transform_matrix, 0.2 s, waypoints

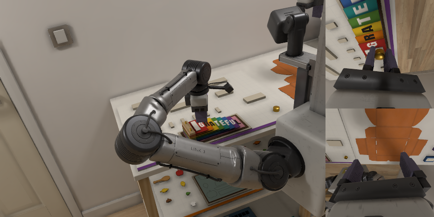R 402 -372 273, 0 0 -100, 0 -100 0, 94. L 323 245 109, 0 -1 -100, -80 60 -1, 24. Base. Camera -381 684 684, 78 -33 -53, -48 -86 -16
right matrix: 1.000 0.000 0.000 0.402 0.000 -1.000 0.001 -0.372 0.000 -0.001 -1.000 0.273; gripper: 0.094
left matrix: -0.596 -0.803 0.001 0.323 -0.803 0.596 -0.008 0.245 0.006 -0.005 -1.000 0.109; gripper: 0.024
base: 0.000 0.000 0.000

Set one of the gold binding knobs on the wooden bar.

right matrix: 1.000 0.000 0.000 0.402 0.000 -1.000 0.000 -0.372 0.000 0.000 -1.000 0.273
left matrix: -0.509 -0.861 -0.004 0.331 -0.861 0.509 0.003 0.281 0.000 0.005 -1.000 0.111; gripper: 0.014
